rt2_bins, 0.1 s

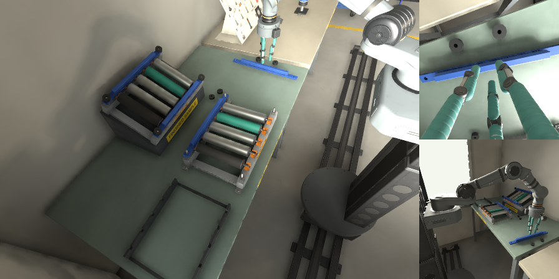R 626 -244 69, -1 0 -100, -91 -41 1, 36. Base. Camera 334 792 799, 34 -49 -80, -88 -46 -10

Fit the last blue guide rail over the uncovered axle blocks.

0 128 127 119 128 128 128 183 128 128 128
